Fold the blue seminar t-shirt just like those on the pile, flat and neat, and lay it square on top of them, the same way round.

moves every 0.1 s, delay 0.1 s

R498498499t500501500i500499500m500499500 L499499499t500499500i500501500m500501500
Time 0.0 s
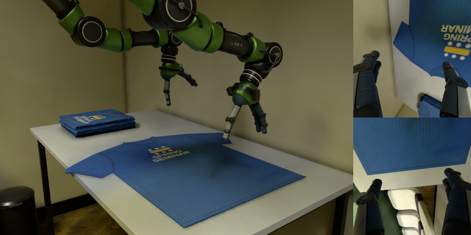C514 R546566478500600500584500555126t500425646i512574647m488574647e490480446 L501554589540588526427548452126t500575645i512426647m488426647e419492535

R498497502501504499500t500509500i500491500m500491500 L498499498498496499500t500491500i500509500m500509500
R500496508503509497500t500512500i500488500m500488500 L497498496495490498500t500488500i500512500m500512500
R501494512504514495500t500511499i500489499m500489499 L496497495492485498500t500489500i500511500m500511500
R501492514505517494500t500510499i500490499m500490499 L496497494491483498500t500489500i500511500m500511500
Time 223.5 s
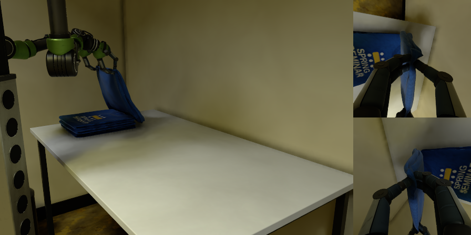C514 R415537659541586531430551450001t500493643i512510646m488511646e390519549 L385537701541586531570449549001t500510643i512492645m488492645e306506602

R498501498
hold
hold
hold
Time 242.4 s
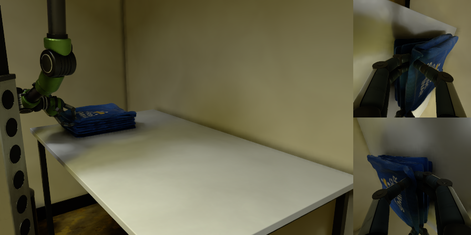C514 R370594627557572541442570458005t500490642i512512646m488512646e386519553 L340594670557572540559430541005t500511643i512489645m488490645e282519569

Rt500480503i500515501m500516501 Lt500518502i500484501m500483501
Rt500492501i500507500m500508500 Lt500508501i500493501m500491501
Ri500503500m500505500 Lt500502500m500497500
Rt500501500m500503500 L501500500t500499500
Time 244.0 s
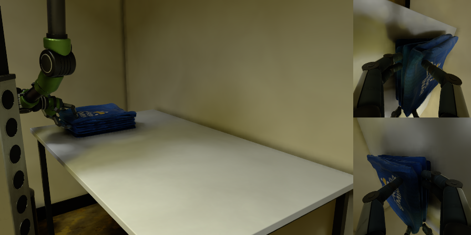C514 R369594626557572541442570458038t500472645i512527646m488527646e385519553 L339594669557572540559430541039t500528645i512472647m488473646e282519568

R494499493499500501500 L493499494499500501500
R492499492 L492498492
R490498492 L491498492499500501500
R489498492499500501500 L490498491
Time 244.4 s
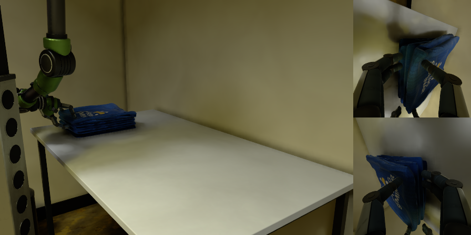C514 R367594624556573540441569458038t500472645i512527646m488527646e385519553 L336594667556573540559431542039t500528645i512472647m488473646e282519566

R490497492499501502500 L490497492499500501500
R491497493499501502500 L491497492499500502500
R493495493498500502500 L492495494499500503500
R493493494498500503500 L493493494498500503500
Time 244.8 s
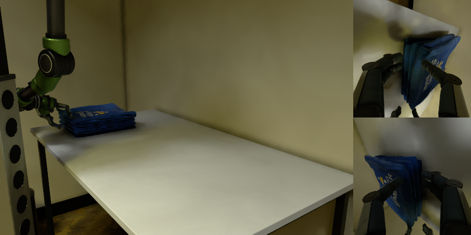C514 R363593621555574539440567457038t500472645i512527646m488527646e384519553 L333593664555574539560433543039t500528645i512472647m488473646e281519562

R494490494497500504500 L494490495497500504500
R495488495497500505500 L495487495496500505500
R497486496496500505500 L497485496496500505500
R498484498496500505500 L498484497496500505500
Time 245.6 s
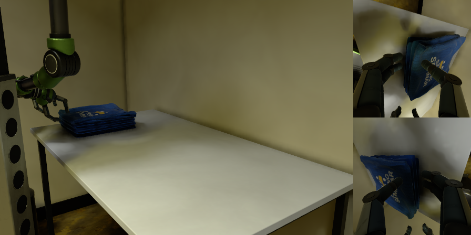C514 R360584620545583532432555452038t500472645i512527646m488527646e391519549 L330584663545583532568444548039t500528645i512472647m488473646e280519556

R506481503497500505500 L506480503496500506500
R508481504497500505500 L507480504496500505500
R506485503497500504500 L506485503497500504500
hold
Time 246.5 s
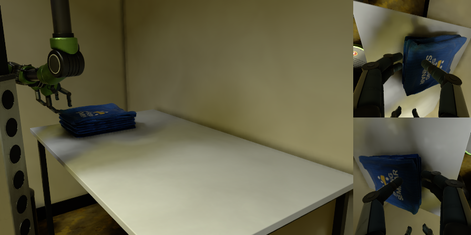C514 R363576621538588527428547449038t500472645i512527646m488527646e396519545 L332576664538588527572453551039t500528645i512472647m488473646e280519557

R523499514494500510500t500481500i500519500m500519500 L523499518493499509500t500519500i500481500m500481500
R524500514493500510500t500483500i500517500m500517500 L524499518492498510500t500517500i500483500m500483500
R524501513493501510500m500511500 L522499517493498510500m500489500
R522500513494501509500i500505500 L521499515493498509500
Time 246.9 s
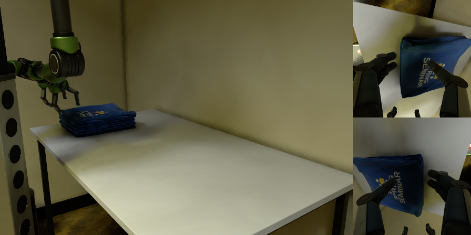C514 R369577625529594520424535446070t500455646i512543647m488543647e398519541 L339577669529593520575464555071t500545646i512457647m488457647e283519567

R520500512495501509500 L519500514494499509500
R519500511495500508500 L518500514494499508500
R518501510495500507500 L517500514494500508500
R518502510495500507500 L516501513494500507500
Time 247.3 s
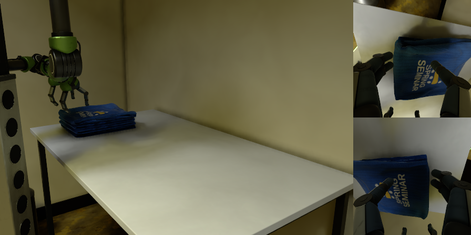C514 R377577630518598513420522445079t500451646i512548647m488547647e397518539 L346577675518597513578478559079t500549645i512453647m488453647e288517578

R517503510495501507500 L516502512495500507500
R517504510495501507500 L516504512495500507500
R516506510495501507500 L516506512495500507500
R515508509496501506500 L515508511496500507500
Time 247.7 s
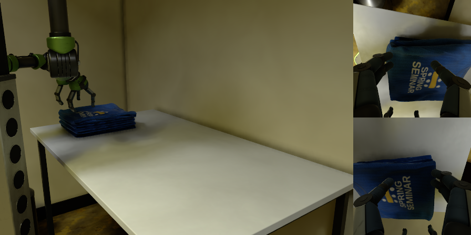C514 R383578633509599506418511444079t500451646i512548647m488547647e394519540 L352578679509599506579489560079t500549645i512453647m488453647e294514588

R513510508497501505500 L513510509496500506500
R511512506497501504500 L510512507497500505500
R507512504498501503500 L506512505
R503513501 L503512502
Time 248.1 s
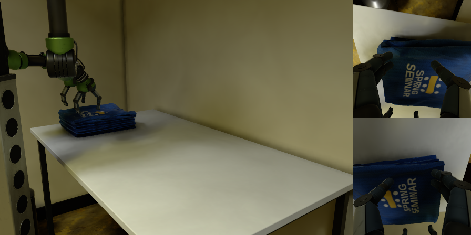C514 R388582637502600501417502445079t500451646i512548647m488547647e392519542 L356582683501600501580499561079t500549645i512453647m488453647e301510598

R501514500 L501513500500500500500
R500515499500500500500 L500515498
R499515499 L499515498
R499514499 L499514499
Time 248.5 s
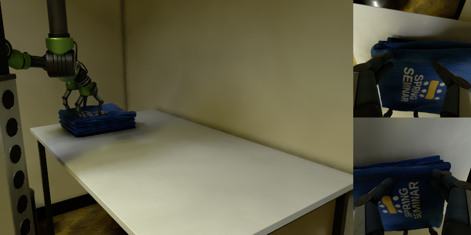C514 R389587637500600500416500445079t500451646i512548647m488547647e392519544 L357587684500600500579500561079t500549645i512453647m488453647e303508600

R500512499 L499512499
R500510499 L500510499
R500508499 L500508499
R499507499 L500506499
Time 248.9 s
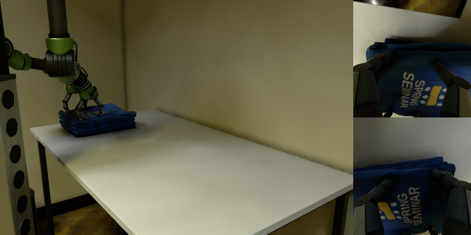C514 R389592637500600500416500445079t500451646i512548647m488547647e391519544 L357592684500600500579500561079t500549645i512453647m488453647e303507602

R499506499 L499506499
R499505499 L499505499i500499500
Li500498500
Rm500501500 Lt500501500
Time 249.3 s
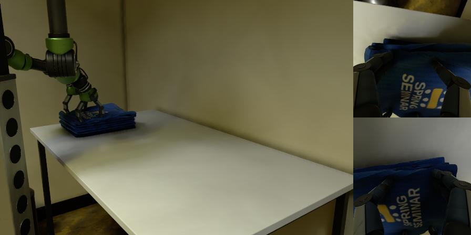C514 R389594637500600500416500445080t500451645i512548646m488547647e391519545 L357594684500600500579500561079t500549645i512453647m488452647e304506603

hold
Ri500501500 Li500498500
hold
hold
Lt500502500
Li500498500
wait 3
Rm500501500
Rm500501501 Lt500502501
hold
hold
Ri500500501m500502501 Li500497500
Lm500501500
Rm500502500 Lt500503499
hold
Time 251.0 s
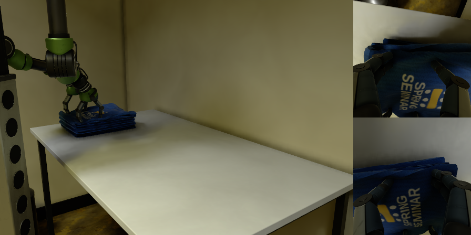C514 R389594637500600500416500445080t500451645i512548647m488548647e391519545 L357594684500600500579500561080t500549646i512452646m488452646e304506603

Ri500501500
hold
Lt500502500i500497501
hold
R499501499 L499501498
R499497499 L499497498
R499491499 L499492498t500501500
R499486499 L499487499
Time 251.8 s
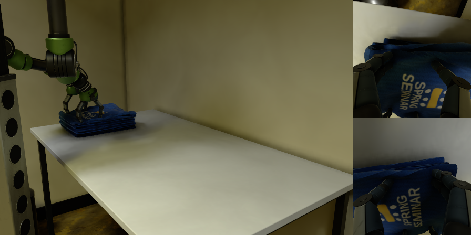C514 R389593637500600500416500445080t500451645i512548647m488548647e391519545 L357593684500600500579500561081t500550645i512452647m488452646e304506603

R500483499i500500499 L500482499
R501481499m500499500 L501480500i500497499
R502480499 L501479500t500496500i500502499m500503500
R502479501 L502478502t500492500i500505500m500506500
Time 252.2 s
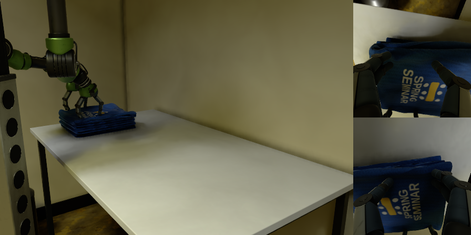C514 R389587637500600500416500445080t500451645i512548646m488549647e392519544 L358587684500600500579500561083t500550645i512449647m488453647e303508601

R502481501 L502481502t500499500i500501500m500501500
R501488501 L502488501i500501500m500497500
hold
Lt500502500
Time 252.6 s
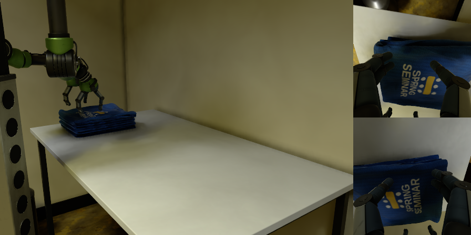C514 R390582638500600500416500445080t500451645i512548646m488548647e392519543 L358582685500600500579500561078t500548645i512452647m488454647e303508600

hold
L499499499
R499497499 L497499498
R499490497501500498500 L492500495
R499484495502501497500 L487501493
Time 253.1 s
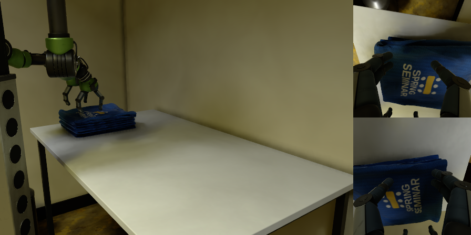C514 R390581638500600500416500445080t500451645i512548646m488548647e392519543 L358581685500600500579500561080t500549645i512452647m488452647e303508600

R498482493503501497500 L485502491
R498481493503502497500 L487503491
R497482492503501497500 L490504493
R498483492502501496500 L492506495
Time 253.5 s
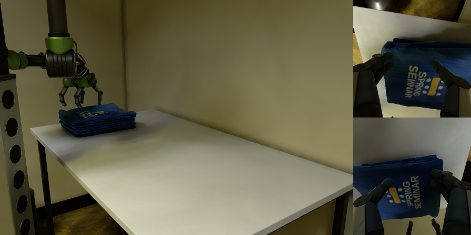C514 R389575636504600503416505447080t500451645i512548646m488548647e392519541 L353582682500600500580500561080t500549645i512452647m488452647e300510596

R498484492502502496500 L494508497
R497484492502502497500 L496512497
R497485490503502497500 L497514497
R497486490503502497500 L498515497
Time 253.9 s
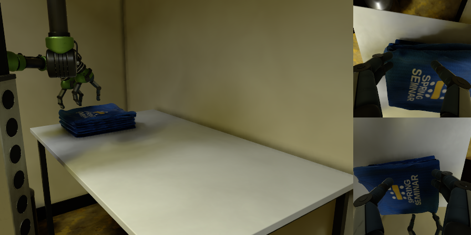C514 R389569633508599506415510448080t500451645i512548646m488548647e394519538 L352586681500600500580500561080t500549645i512452647m488452647e299511595

R497486489503502497500 L499513498
R496487489503502497500 L499512498
R496487488502502497500 L499510499
R496488488502502496500 L499509499
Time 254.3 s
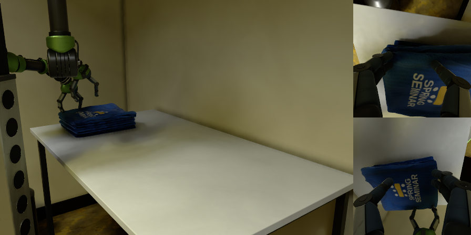C514 R388564630512599510414516451080t500451645i512548646m488548647e396518535 L351591681500600500580500561080t500549645i512452647m488452647e299511596

R495488487503502497500 L500508499
R496491488503502497500 L500507499
R497494492
Li500499500
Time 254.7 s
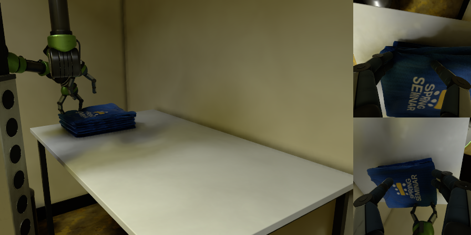C514 R386560626517598512414521454080t500451645i512548646m488548647e398518533 L351593681500600500579500561080t500549645i512452646m488452646e299510597

hold
hold
hold
hold
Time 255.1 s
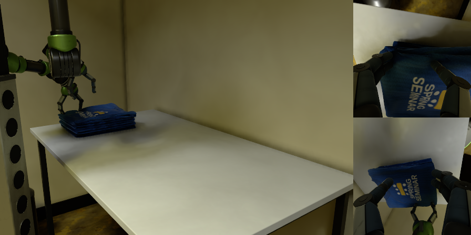C514 R386560626517598512414521454080t500451645i512548646m488548647e398517533 L351593681500600500579500561080t500549645i512452646m488452646e300510597

hold
R499500499
Lt500501500
hold
R499499500
Li500500501
Lm500501501
R499497498 L499497498
R498494497500500499500 L499490498t500502500
R497492497 L499484499m500501500
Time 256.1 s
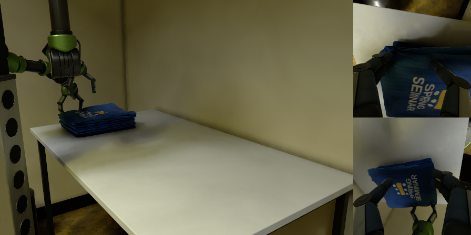C514 R386560626517598512414521454080t500451645i512548646m488548647e398518533 L351593681500600500579500561080t500549645i512452647m488452647e300510597

R497491496 L499480499
R497490496501500499500 L499477499t500499500i500500499m500500499
R497490496 L499476499t500499500
R497490496501500499500 L499474498501500499500
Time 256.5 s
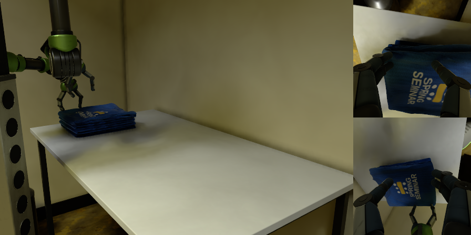C514 R385557625518598513414522454080t500451645i512548646m488548647e399518533 L351587681500600500579500561081t500550645i512452647m488453647e298511595

R497491497 L498472498501500498500m500499500
R497491497501500499500 L497470498503501496500
R497491497 L496468498503501495500
R497490496501500499500 L495467498504501494500
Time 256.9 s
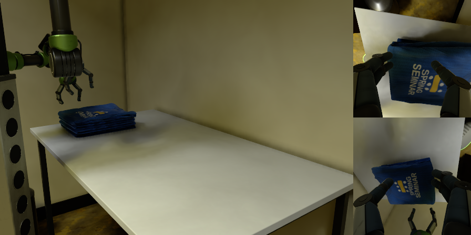C514 R384554624519597514414523454080t500451645i512548646m488548647e399517533 L351577681502600502580497560080t500550645i512452646m488452646e296513592

R497490496 L495466498504501494500
R497490496501500499500 L494468497504501495500
R497491496 L495468497504501495500
R497491497500500499500 L494469496504501496500
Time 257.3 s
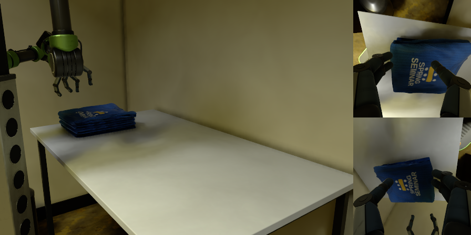C514 R383550623520597515414524454080t500451645i512548646m488548647e400517533 L349566680510599507580488559081t500550645i512452646m488452646e293515588

R497491497500500499500 L494469496503501496500
R497491497501500498500 L493470495503501496500
R497491496 L492470495503500496500
R497490496 L491470495503500496500
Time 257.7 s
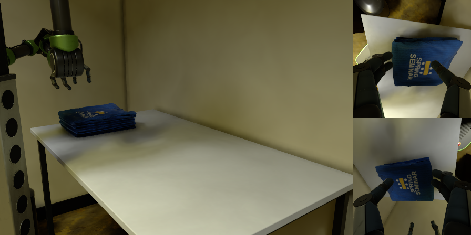C514 R382547622521597515415526454080t500451645i512548646m488548647e400518534 L347555679515598511580482557081t500550645i512452646m488452646e291516584

R497490496 L491471494502501496500
R498493497500500499500 L493479495
L497488497
hold
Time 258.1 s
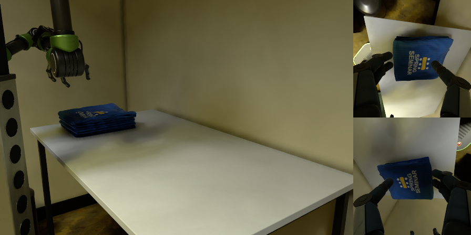C514 R381544621522596516415527455080t500451645i512548646m488548647e400518535 L344545678520597514579476556081t500550645i512452646m488452646e289516582

hold
hold
hold
hold
